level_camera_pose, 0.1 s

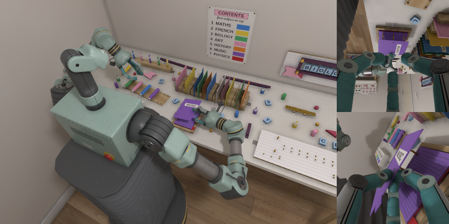R 47 904 736, -74 15 66, 14 99 -6, 0, tips 0 -8 147, 6 5 146, -6 5 146. L -233 724 858, 54 82 -21, -6 29 96, 29, tips 0 23 147, 19 -11 147, -20 -11 147. Base. Camera 996, -8 77 63, 99 10 0
R512726434426515566514599494000t500500500i500500500m500500500 L442681465554582479494529596029t500500500i500500500m500500500 B500500500

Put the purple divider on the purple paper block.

R512727434426514566514599494000t500509495i490493494m511493493 L442681464554582479494529596030
